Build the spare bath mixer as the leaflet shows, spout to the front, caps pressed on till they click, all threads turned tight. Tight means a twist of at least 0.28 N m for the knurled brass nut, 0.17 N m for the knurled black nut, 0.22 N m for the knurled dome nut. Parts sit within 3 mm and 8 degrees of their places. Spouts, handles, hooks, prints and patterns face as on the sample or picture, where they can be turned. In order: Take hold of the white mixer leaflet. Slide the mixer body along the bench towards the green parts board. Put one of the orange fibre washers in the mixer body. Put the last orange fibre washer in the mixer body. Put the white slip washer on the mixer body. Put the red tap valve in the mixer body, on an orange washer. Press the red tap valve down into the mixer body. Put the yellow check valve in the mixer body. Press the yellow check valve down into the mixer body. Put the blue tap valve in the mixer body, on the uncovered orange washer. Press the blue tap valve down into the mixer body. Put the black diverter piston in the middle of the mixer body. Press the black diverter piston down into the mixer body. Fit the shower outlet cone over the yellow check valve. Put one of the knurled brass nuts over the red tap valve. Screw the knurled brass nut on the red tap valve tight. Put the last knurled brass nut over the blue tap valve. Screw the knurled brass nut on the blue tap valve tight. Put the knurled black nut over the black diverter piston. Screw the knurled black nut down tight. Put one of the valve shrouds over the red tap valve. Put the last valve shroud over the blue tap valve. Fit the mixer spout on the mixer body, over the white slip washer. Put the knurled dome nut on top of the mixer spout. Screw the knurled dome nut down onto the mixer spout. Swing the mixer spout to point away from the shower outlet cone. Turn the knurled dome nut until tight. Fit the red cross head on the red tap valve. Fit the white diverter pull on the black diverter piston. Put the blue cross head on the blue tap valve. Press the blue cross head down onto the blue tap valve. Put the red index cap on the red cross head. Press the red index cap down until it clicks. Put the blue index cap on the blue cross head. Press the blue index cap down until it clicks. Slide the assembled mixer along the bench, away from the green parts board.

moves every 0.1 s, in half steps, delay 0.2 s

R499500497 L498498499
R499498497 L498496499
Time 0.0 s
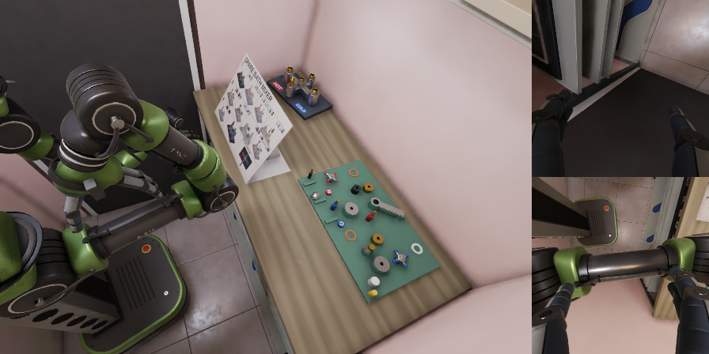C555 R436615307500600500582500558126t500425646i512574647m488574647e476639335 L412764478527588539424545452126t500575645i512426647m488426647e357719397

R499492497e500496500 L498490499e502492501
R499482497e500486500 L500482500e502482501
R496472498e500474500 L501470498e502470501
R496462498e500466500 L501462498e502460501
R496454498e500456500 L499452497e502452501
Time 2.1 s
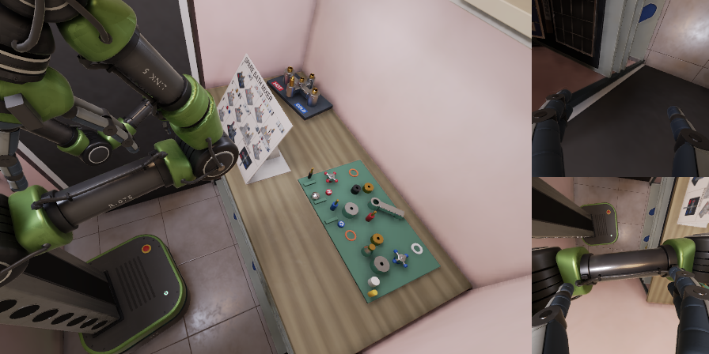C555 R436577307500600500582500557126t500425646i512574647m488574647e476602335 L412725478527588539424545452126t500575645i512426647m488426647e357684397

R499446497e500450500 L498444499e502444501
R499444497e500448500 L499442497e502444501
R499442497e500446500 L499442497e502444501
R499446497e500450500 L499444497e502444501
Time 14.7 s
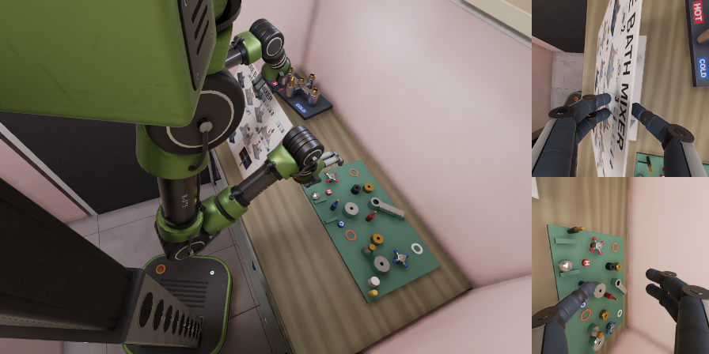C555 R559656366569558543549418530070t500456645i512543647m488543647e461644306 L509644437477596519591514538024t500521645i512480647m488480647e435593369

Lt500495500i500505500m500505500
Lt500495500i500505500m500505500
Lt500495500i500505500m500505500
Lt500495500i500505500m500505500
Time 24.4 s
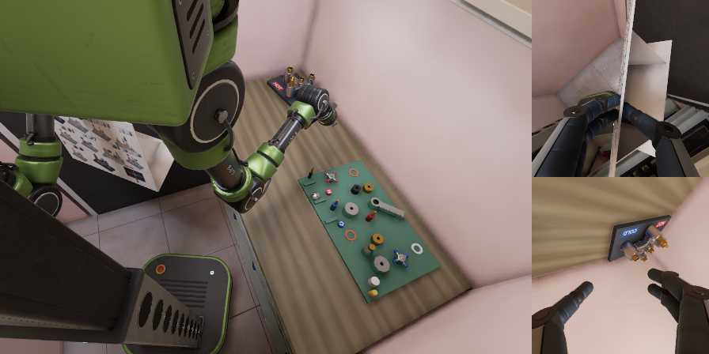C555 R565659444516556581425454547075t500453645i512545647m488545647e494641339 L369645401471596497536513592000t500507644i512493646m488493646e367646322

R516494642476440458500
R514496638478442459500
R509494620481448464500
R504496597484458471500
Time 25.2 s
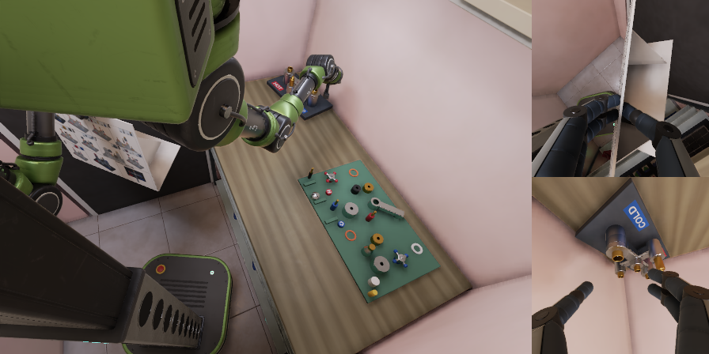C555 R569660486496573568400499496075t500453645i512545647m488545647e509620371 L369645401471596497536513592000t500507644i512493646m488493646e367646322

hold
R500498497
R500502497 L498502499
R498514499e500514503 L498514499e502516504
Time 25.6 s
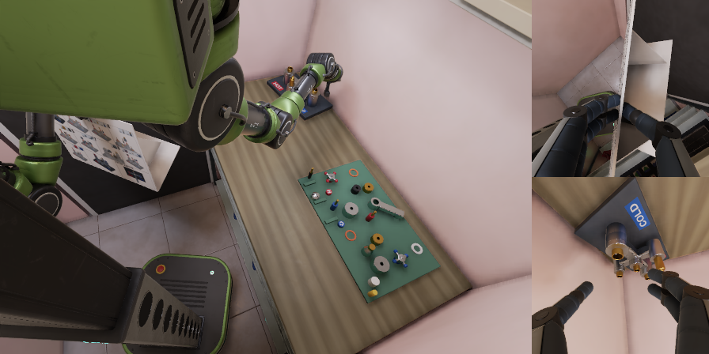C555 R568659486496573568400500495075t500453645i512545647m488545647e510619372 L369645401471596497536513592000t500507644i512493646m488493646e367646322

R500532497e500532503 L498532496e500534503
R498550496e500548503 L498550496e500550500
R498562499e500552503 L500562497t500477487i500524485m500525485e499554494
R498562499e500552503 L498562499e500554497
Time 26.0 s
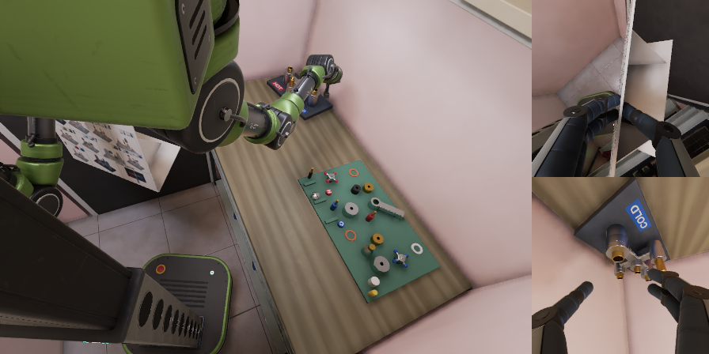C555 R569662486496573568400500495075t500453645i512545647m488545647e510621372 L369647401471596497536513592000t500507644i512493646m488493646e367648322

R498558499e500552503 L500558497e500554500
R498550496e500552503 L500552497e500554503
R498544496e500552503 L500544497e501554508
R498532496e500548503 L500532497e503550517
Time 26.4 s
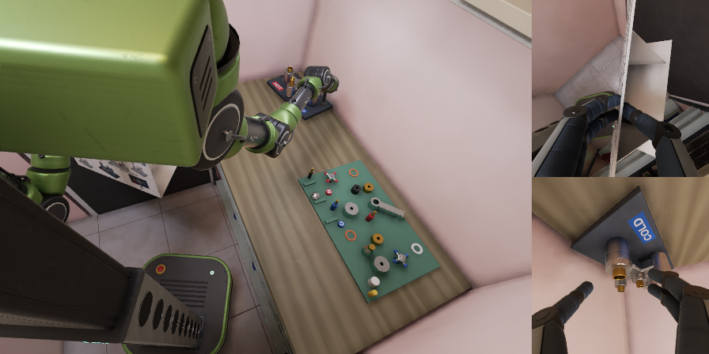C555 R569674487496573568400500495075t500453645i512545647m488545647e510632372 L369659401471596497536513592000t500507644i512494646m488493646e366659320

hold
hold
R498496499
hold
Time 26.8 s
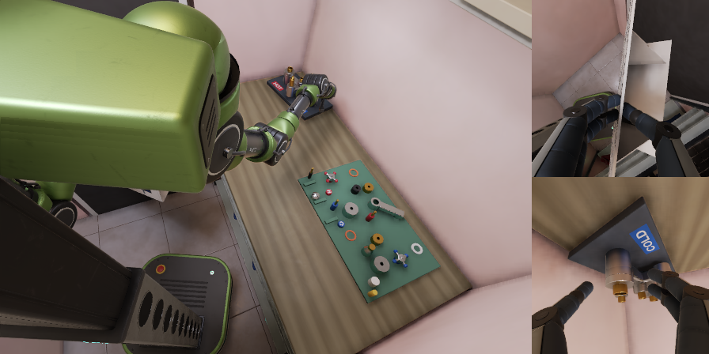C555 R569679486496573568400500495075t500453645i512545647m488545647e510639372 L369665401471596497536513592000t500507644i512494646m488493646e367666322

L497498498
hold
R498500499t500504500i500497500m500497500
R499508509t500507500i500495500m500495500
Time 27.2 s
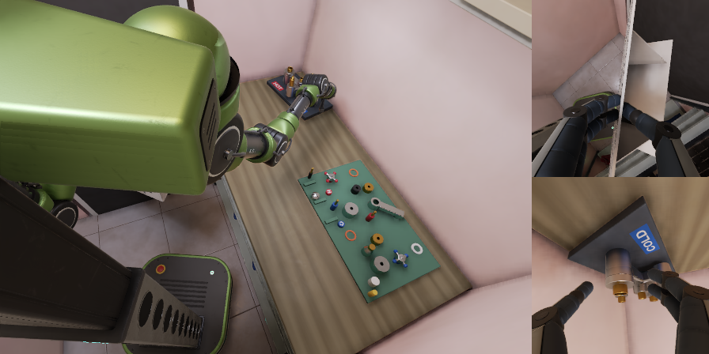C555 R569679486496573568400500495075t500453645i512545647m488545647e510639372 L369664401471596497536513592000t500507644i512494646m488493646e367666322

R499520519t500502500i500498500m500498500
R499530529t500509500i500493500m500493500
R500534534501498498500t500500501i500499500m500499500
R500534534t500499500
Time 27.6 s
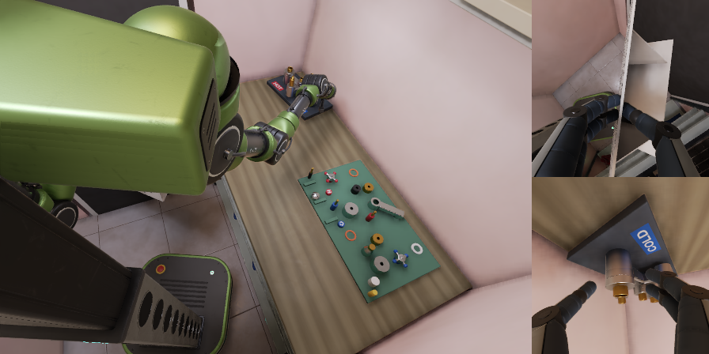C555 R569680488496573568400500495067t500458645i512542647m488542647e510637374 L369665401471596497536513592000t500507644i512494646m488493646e367666322

R499532532
R498522520
hold
hold
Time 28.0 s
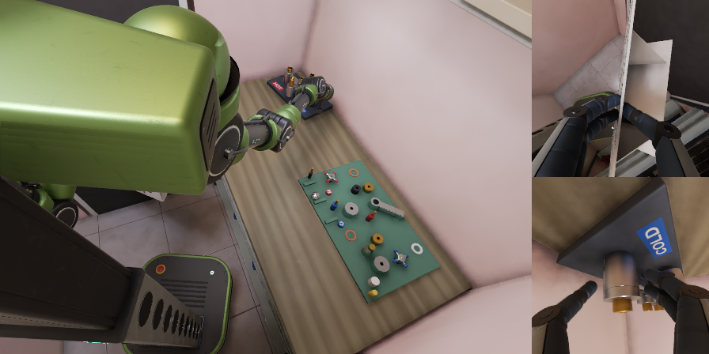C555 R569687494496573568400500494065t500459646i512541647m488541647e513630380 L369665401471596497536513592000t500507644i512494646m488493646e367666322

Rt500503500i500497500m500497500
Rt500505500i500495500m500495500
Rt500505500i500495500m500495500
Rt500505500i500495500m500495500
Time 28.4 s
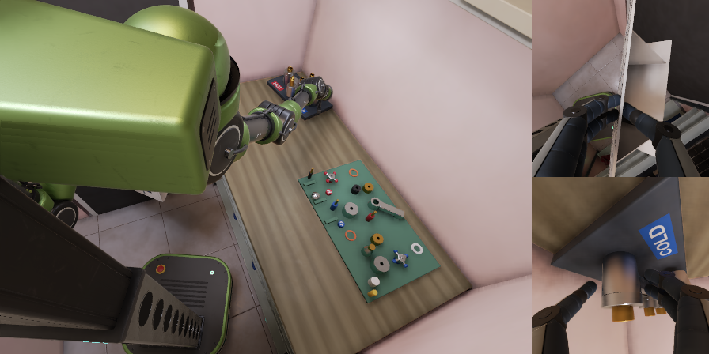C555 R569688496496573568400500494065t500459645i512540647m488540647e513626382 L369665401471596497536513592000t500507644i512494646m488493646e367666322

Rt500505500i500495500m500495500
Rt500505500i500495500m500495500
Rt500505500i500495500m500495500
Rt500501500i500495500m500501500
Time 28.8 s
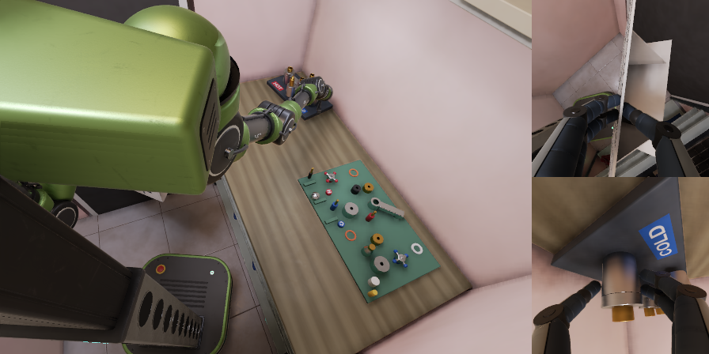C555 R569688496496573568400500494053t500465646i512534647m488535647e513626382 L369665401471596497536513592000t500507644i512494646m488493646e367666322

Rt500505499i500497499m500496499
Rt500517495i500488497m500486497
Rt500529490i500479494m500477494
Rt500532488i500475493m500474493
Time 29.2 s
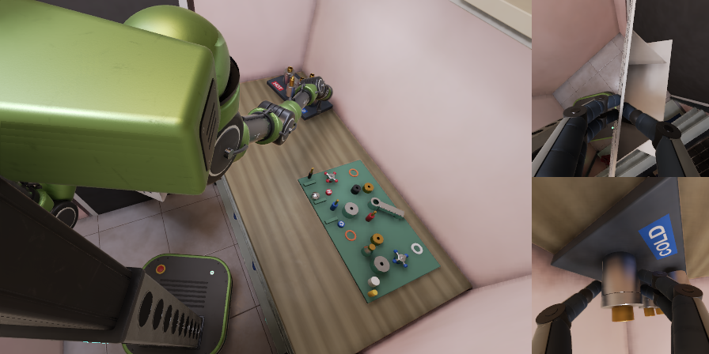C555 R569688496496573568400500494049t500467646i512532647m488534647e513627382 L369665401471596497536513592000t500507644i512494646m488493646e367666322

Rt500532488
Rt500531488i500475493m500474493
hold
hold
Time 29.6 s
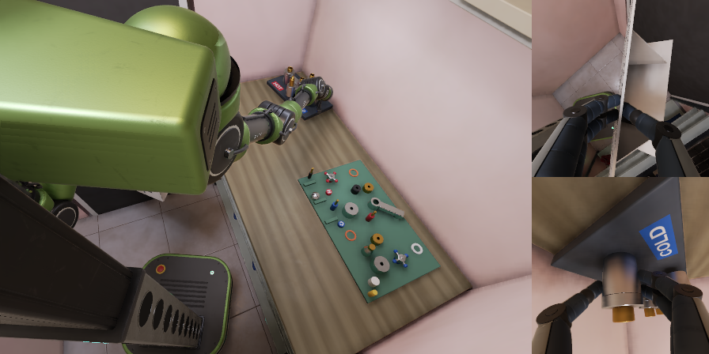C555 R569688496496573568400500493045t500469645i512530646m488532646e513626382 L369665401471596497536513592000t500507644i512494646m488493646e367666322

hold
hold
R496492495
Lt500478488i500525485
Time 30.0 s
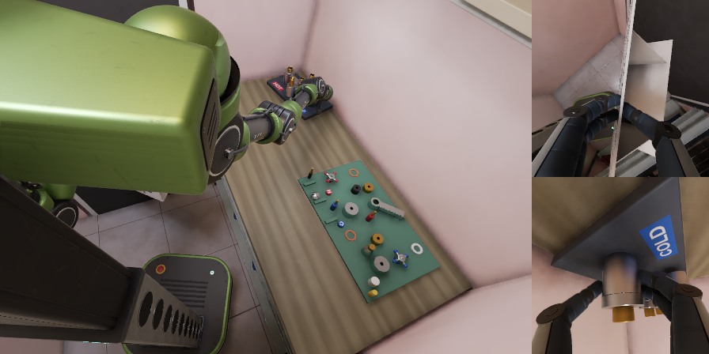C555 R569688496496573568400500493045t500469645i512530646m488532646e514626382 L369665401471596497536513592000t500507644i512494646m488493646e367666322

hold
hold
R497492470
R497492446498502499500
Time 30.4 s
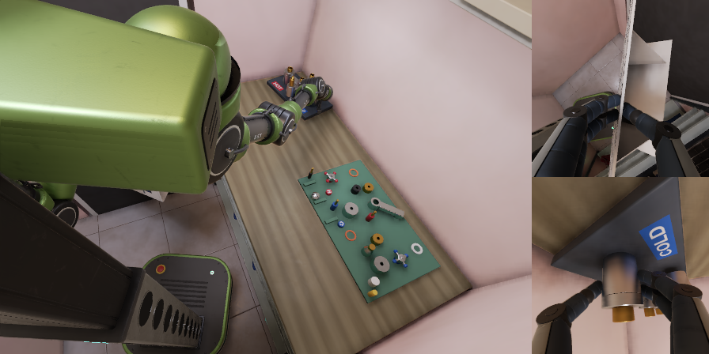C555 R569688496496573568400500493045t500469645i512530646m488532646e513627382 L369665401471596497536513592000t500507644i512494646m488493646e367666322

R497492419
R497492404498502499500
R497492402t500527489i500483494m500469489
R499496408502502501500t500510497i500491498m500483495
